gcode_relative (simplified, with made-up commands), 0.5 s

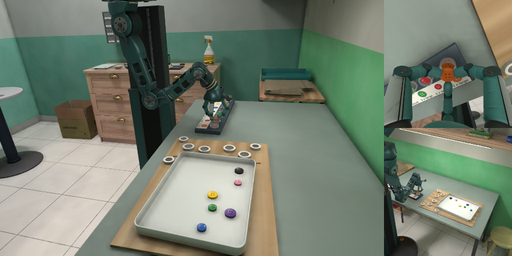R 74 378 67, 0 0 -100, 39 -92 0, 25, tips 0 -21 136, 18 10 136, -18 11 136. Base. Camera 1164 508 509, -89 -20 -41, -20 98 -4

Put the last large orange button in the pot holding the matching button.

G91 G1 X-0.2 Y-0.1 Z-15.5 A0.0 B0.0 C0.0 S10.4
M100 (index) 0.0 -1.0 -1.0
M100 (middle) 0.0 -1.0 -1.0
